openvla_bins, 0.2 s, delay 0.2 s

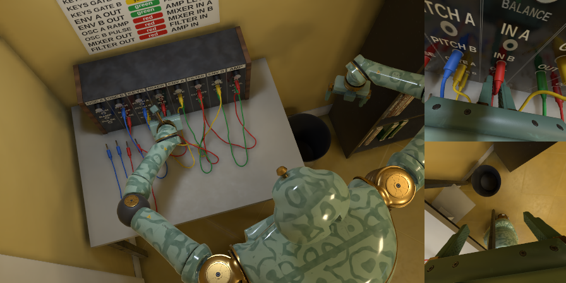R 476 -150 1427, 6 36 93, 97 20 -14, 110. L -175 -102 1480, -14 -46 88, 97 -25 2, 12. Base. Camera 2227, -6 -36 -93

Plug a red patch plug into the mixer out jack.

128 128 128 128 128 128 255 128 128 128 128 128 127 54 128 128 128
